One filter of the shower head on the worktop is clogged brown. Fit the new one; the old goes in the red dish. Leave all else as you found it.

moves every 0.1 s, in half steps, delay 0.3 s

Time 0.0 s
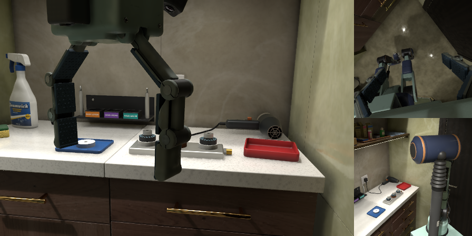C511 R481527320501600500581500441138e410405309

hold
B504498500
B513492500
B526485500
B537478500
B545473500
B549471500
B549471500
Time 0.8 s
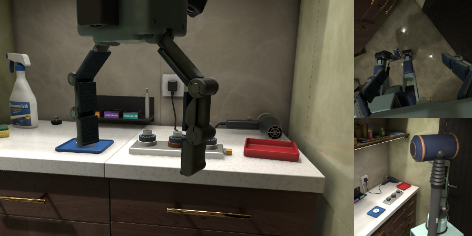C511 R489527324501600501581500441138e416405312

B546472500
B539476500
B528483500
B516491500
hold
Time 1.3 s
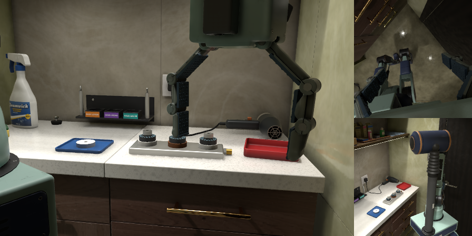C511 R518527336500600500581500441138e444405323

hold
hold
hold
hold
hold
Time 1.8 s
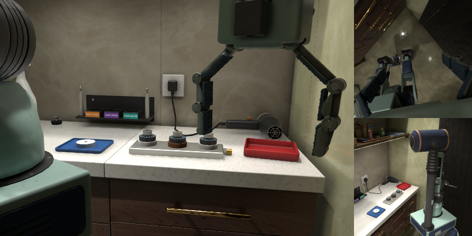C511 R523527338500600500581500441138e453405327

R499494504500504500460
R496486513499510501460
R495486526499518501460
R492490540500526500460
R490494551500532500460
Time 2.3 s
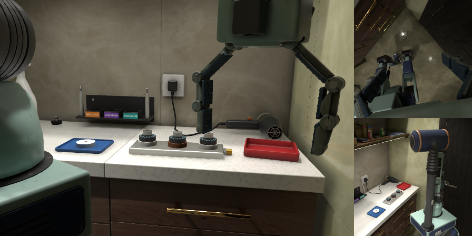C511 R523526339500600500580500440135e452405327

R488496558500536500460
R487500565500538500460
R486500570500538500470
R486500570500538500500
R487500568501536499500
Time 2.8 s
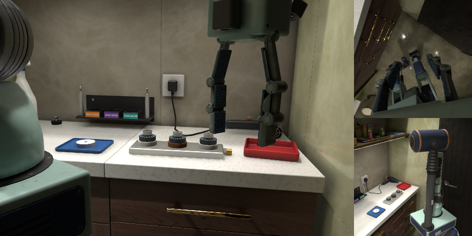C511 R521524352500600500559500420069e451405328

R487500568503536500500
R487500568503538500500
R486500570500538500500
R486500570500538500500
R486500570501538499500
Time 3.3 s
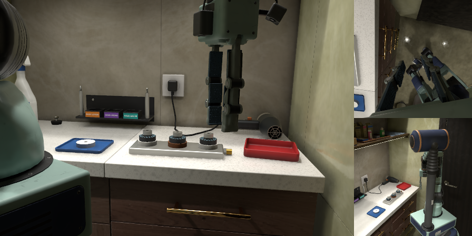C511 R517524371500600500528500404046e454406331

R487500568501538499500
R487500568501538499500
R487502571501538501500
R486500570501538501500
R486500570501538499500
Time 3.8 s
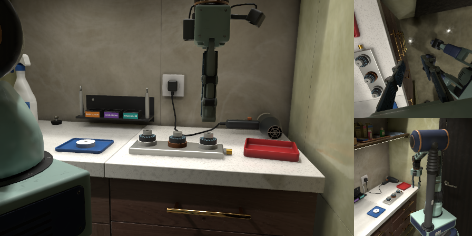C511 R513524390500600499492499400046e459407336

R487500568501536499500
R486500570501536499500
R486500570501538499500
R486500570501538499500
R487500568503536500500
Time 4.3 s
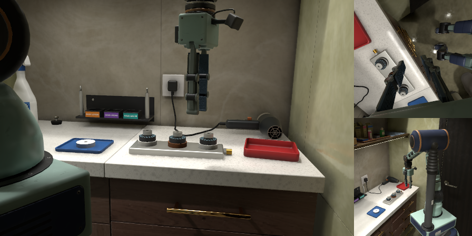C511 R509524409500600499458500409046e465410345

R487500568501536501500
R486500570500538500500
R487500568501538499500
R487500563501534499500
R488500555501530499500
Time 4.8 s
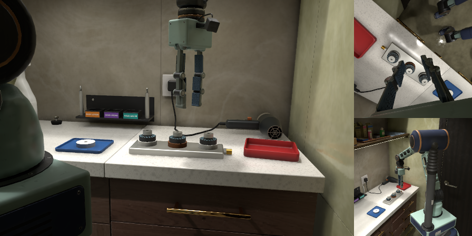C511 R505524428500600499429499430046e470414356

R491500541501522499500
R495500526501512499500
R499500510501506501500
R500500503501502501500
hold
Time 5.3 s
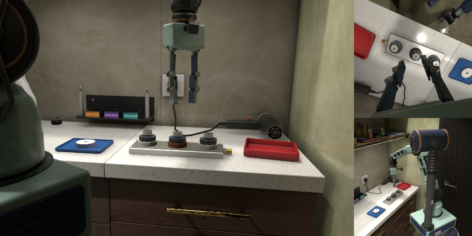C511 R501524443500600499413500451046e471420367

hold
hold
hold
R492514500500516500500
R484528499500532500500e497502506
R484548499500538500500e500508511
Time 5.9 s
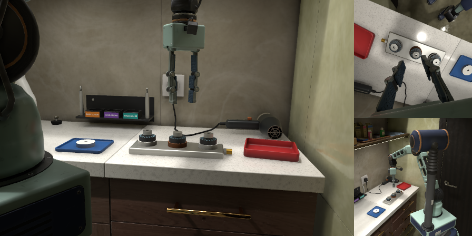C511 R501524444500600500412500453046e471420368

R490560499500538500500e502512521
R494566500500538500500e503516525
R499564501501536499500
R500552500501536499500
R500538500500538500500
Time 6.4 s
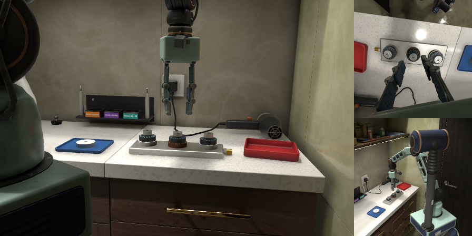C511 R498533443499600500402499478046e471422371

R499522499500538500500e485508519
R500510500500534500500e472502518
R499502501501520499500
hold
R501500499500502500500
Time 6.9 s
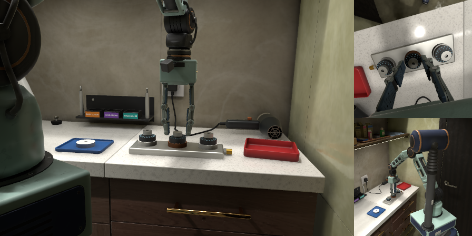C511 R498546443500600500401500514046e470426377

hold
hold
R500500503
R500502503500498500470e493504507
hold
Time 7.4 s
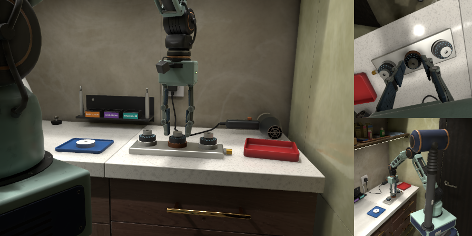C511 R498547443500600500403500524046e467426378

hold
hold
hold
hold
hold
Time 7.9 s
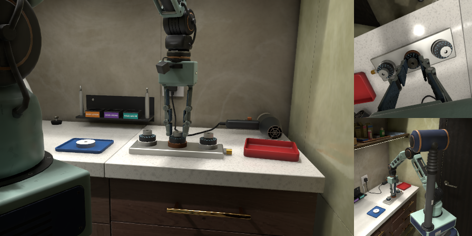C511 R498547444500600500403500523026e466426379

hold
hold
R500506500
R500512500e493506510
R500518500500494500500e492508511
R500520500499486499500e497508511
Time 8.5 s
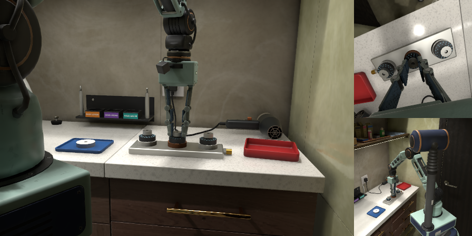C511 R498547444500600500403500523025e466426379

R500522500497472500500e504508507
R500522500499458501500
R501522499499440501500
R501520499499432501500
R501516499499454501500
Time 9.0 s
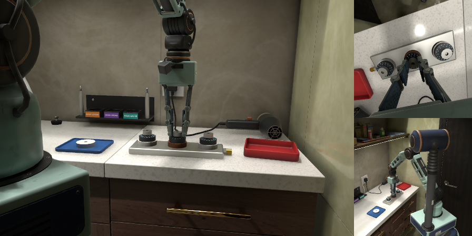C511 R498547444500600500401500512025e465426380

hold
hold
R501516499499454499500
R501516499499408499500
R501514499499394501500
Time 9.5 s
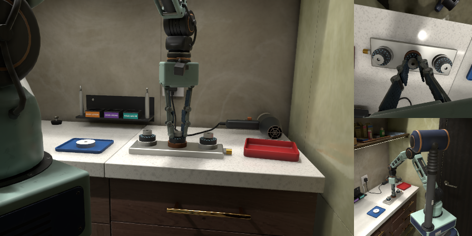C511 R498547444500600500404500472024e468427379

R501514499499392501500
R501514499499392501500e538508489
R501512499499392501500e539508488
R501512499499390501500e537510488
R501512499497392503500e534512491
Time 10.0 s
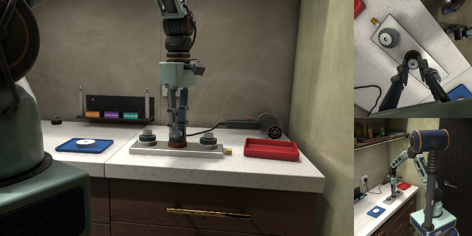C511 R498547444501600501449501414024e473427377

R501510499496392502500e534512491
R501510499497392500500
R501510499499392501500
R501508499499390501500
R501508499497390500500
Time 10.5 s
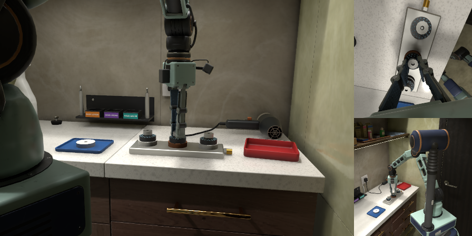C511 R498547444500600500546500411024e482428373

R501508499497390500500e538518489
R501508499497392500500
R503506497497392503500
R501506499497392503500
R501506499499390501500
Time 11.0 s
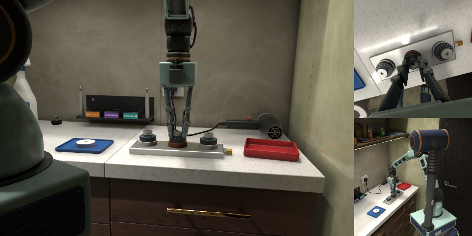C511 R498547444500600501600500494024e490431369

R501506499499390501500e537526488
R501504499499390501500
R501504499499392501500
R501504499497390500500e534530491
R500504500497390500500
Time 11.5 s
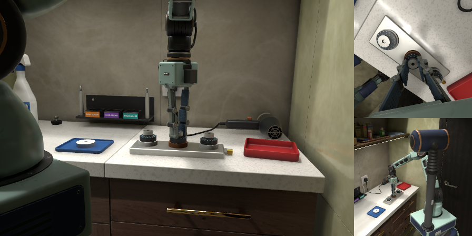C511 R498547444500600500557500582024e499436366

R500502500496390502500
R500502500497392503500
R500502500497398503500e530532492
R500502500499436501500
R500502500500478500500
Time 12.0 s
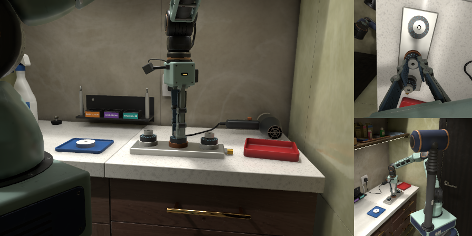C511 R498547444500600500460500592024e507443363

R500502500500496500500
hold
hold
R500502500500504500513
R500502500500514500500
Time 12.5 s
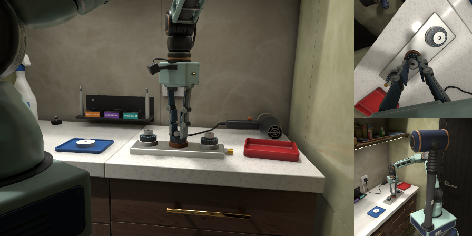C511 R498547444500600500422500562024e511447362

R500502500500552500500
R499498499501590499500
R500498500501606499500e473472508
R499498501501610499500
R500500500501610499500
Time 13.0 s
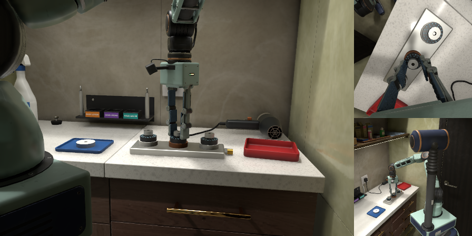C511 R498547444500600500441500581038e509446362

R500498500501608499500e473478510
R500498500500606500500
R500500500500608500500
R499500501501610499500
R500498500501610499500
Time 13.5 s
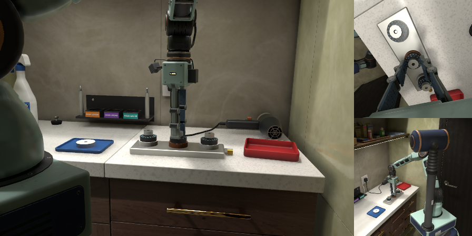C511 R498547444500600500539500592038e501438365

R500498500501610499500
R500500500501608499500
R499500499500608500500e473488510
R500500500500608500500
R500498500501608499500
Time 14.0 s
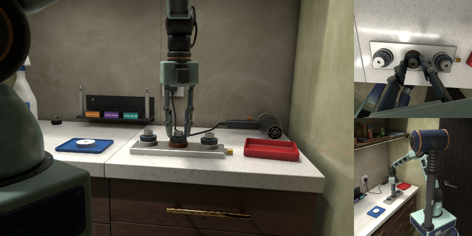C511 R498547444500600500599500512038e492432368

R499498501501608499500
R497500500500608500500
R500500500500608500500
R500500500501610499500e476494510
R500498500501610499500
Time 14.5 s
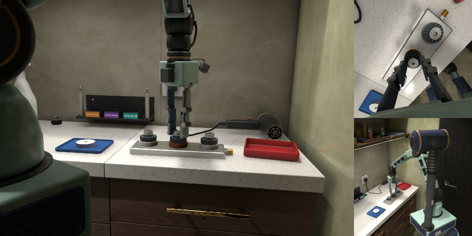C511 R498547444500600500561500421038e483428371

R500498500500608500500
R499500501500608500500
R499500501500608497500
R499500499500608497500
R499500499500606500500
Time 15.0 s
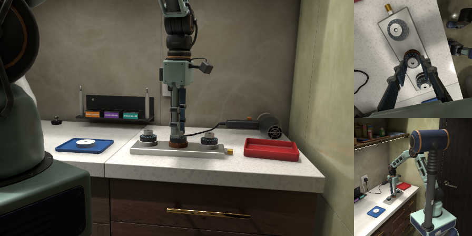C511 R498547444499600500462500407037e476427375

R500500500500608500500
R500500500500608500500e478500512
R499500501501602499500
R500500500501564499500
R499500499499520499500
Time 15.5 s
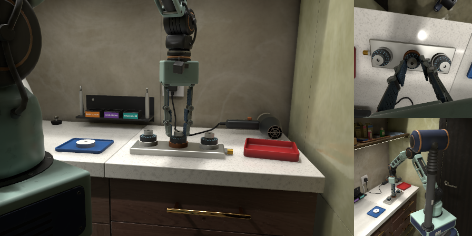C511 R498547444500600500401500484038e468426379

hold
R500500500500500500500
hold
R503500500
R504500498500498500484
hold
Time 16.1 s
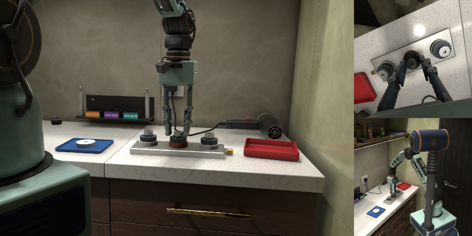C511 R498547444500600500403500524038e464426380

R501500499500500500500
hold
hold
hold
R500500500500492500495
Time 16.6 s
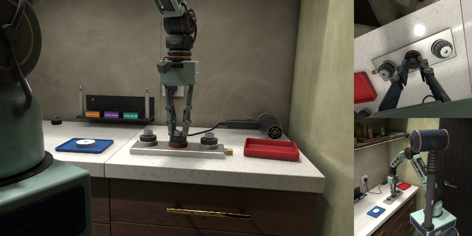C511 R499547443500600500403500523026e464426380

R500500500500454500500
R500500500499412501500
R500500500499394501500
R500500500499392501500e532500484
R500500500500392503500
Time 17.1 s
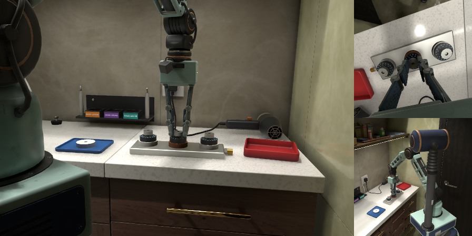C511 R499547444500600500400500508025e465426380

R500500500500390503500
R500500500500390503500
R500500500499390501500
R500500500499390501500e532506487
R499500499499390501500
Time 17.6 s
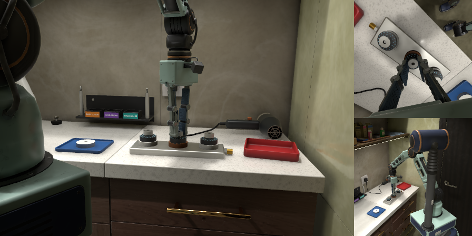C511 R499546444500600500441500419025e473426376

R499500499499390501500
R500500500499390501500
R500500500499392501500e537514488
R500500500499390501500
R500500500499390501500
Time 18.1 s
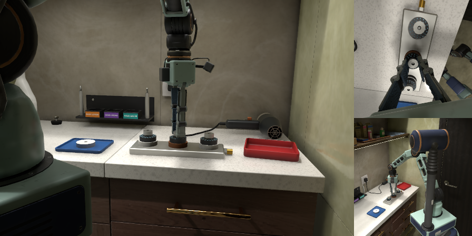C511 R498546444500600501541500409025e481427372

R500500500499390501500
R500500500499390501500
R501500501499390501500e535518489
R501500501499390501500
R501502501499392501500
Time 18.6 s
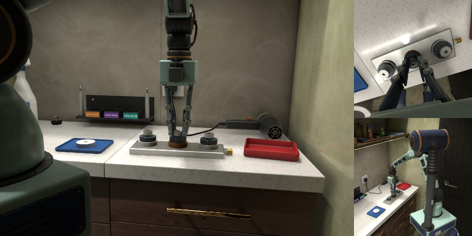C511 R498546444500600500599500489025e489431369

R500502500499390501500e535524487
R500502500499388501500
R500502500499388501500
R500502500499392501500
R499502499497392503500e535530489
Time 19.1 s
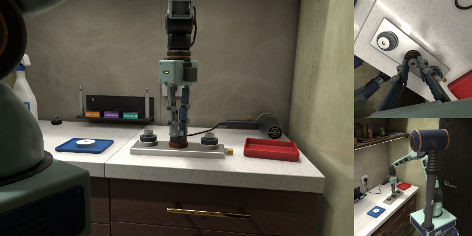C511 R498546444501600500560500580025e498436366

R499502501497390503500
R499502501497390503500
R499502501499396501500
R497502500499436501500e518522495
hold
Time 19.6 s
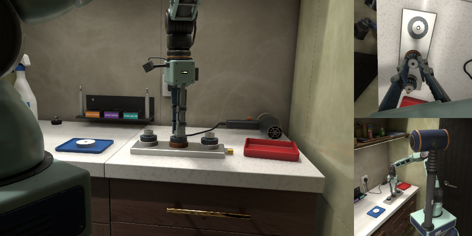C511 R498546444500600500461500592025e507442363

hold
R500502500500500500500
hold
R500502500500500500512
R500502500500504500500
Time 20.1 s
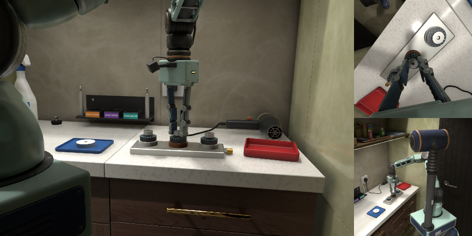C511 R498546444500600500422500562025e510447362

R500502500500516500500
R500500500500552500500
R500498500501588499500
R500498500501604499500
R500500500501608499500e475476509
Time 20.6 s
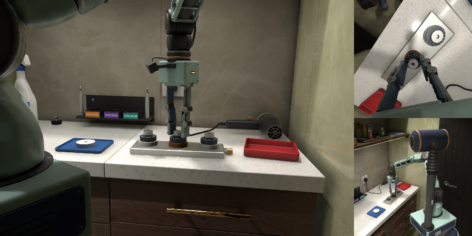C511 R498546444500600500429500570037e510446362

R500500500501608499500
R500498500501608499500
R500498500501610499500
R500500500500610500500
R500500500500608500500
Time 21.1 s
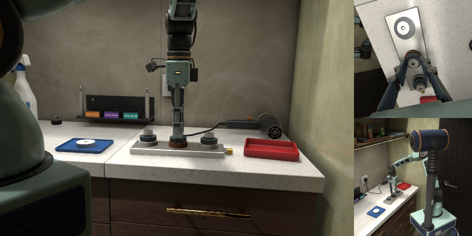C511 R498546444500600500519500598037e503439364

R500500500501610499500e472482509
R500500500501608499500
R500500500501608499500
R500498500501606499500
R500498500501608499500
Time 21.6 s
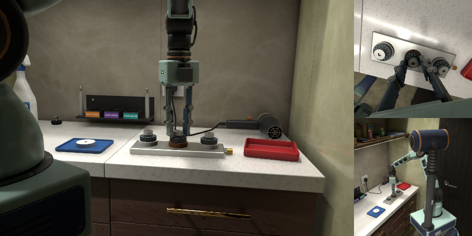C511 R498546444500600500594500533037e494433367

R500500500500608500500
R500500500500606500500e476492510
R500500500501608499500
R500500500501608499500
R500500500500610500500
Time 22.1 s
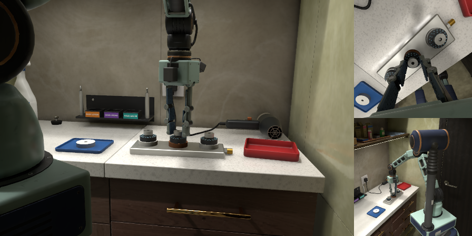C511 R498546444500600500577500436037e485429371

R500500500500610500500
R500498500501606499500
R500498500500608497500
R500500500500608500500e478498512
R500502500500610500500
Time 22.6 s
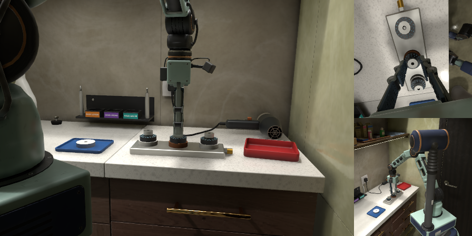C511 R498546444500600500485500401037e477427374

R500500500501608499500
R499500501500606497500
R500500500499606499500
R500500500500602500484e479502510
R500500500501568499500
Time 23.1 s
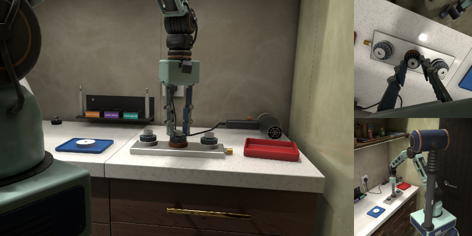C511 R499546444500600500408500462037e470426378

R500500500500522500500
R500500500500462500500
R500500500500414500500
R500500500500394500495
R500500500499390501500
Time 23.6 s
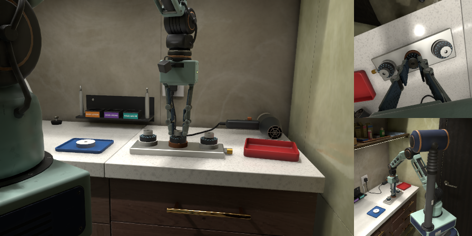C511 R499546444500600500401500516025e465426380

R500500500499390501500e534502485
R500500500499388501500
R499500499500390503500
R499500499500392503500
R500500500499390501500
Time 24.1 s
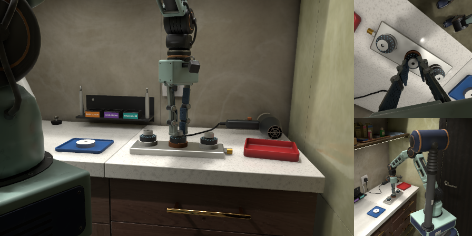C511 R499546444501600500433500425025e471426377

R500500500499392501500e534508488
R500500500499392501500
R500500500499390501500
R500500500499390501500
R500500500497388500500
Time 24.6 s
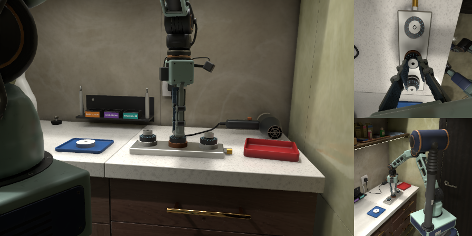C511 R498546444500600501531500405025e479427373

R500500500497390500500e535516487
R500500500499392501500
R500500500499390501500
R500500500499390501500
R500500500499392501500
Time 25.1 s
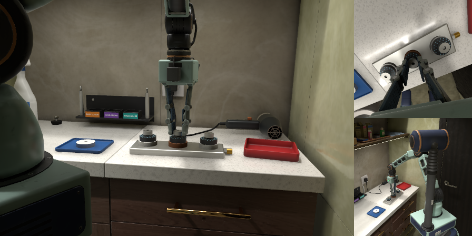C511 R498546444500600500598500479025e488430370

R500500500499390501500e537520488
R500500500499390501500
R500500500499392501500
R500500500497390503500
R500500500497390503500e535530489
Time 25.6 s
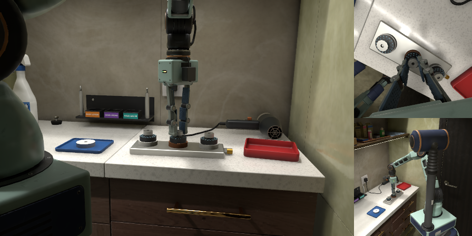C511 R498546444501600500568500574025e496434366

R500500500499388501500
R500498500499390501500
R499496501499390501500e528530491
R499498501499398501500
R500498500499436501500
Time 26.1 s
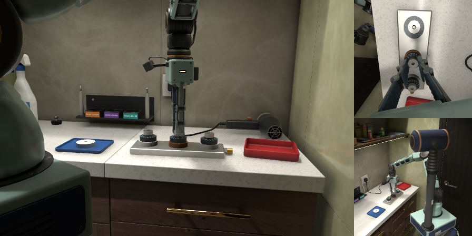C511 R498545444500600500470500595025e505441363

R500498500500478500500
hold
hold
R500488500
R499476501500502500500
